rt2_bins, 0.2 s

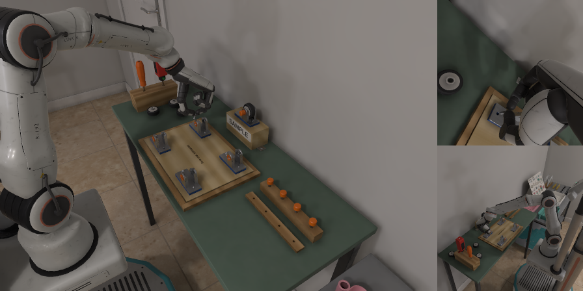R 583 224 63, -16 -17 -97, 99 -7 -15, 0, tips 25 53 155, 27 77 157, 9 64 89, -14 61 80, -31 59 72. Base. Camera 185 -621 665, 39 68 -62, 85 -52 -3

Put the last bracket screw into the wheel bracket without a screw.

0 128 128 122 128 128 128 255 128 128 128 128 128 128 128 128 128 128 128 128 128 128 128 128 128 128
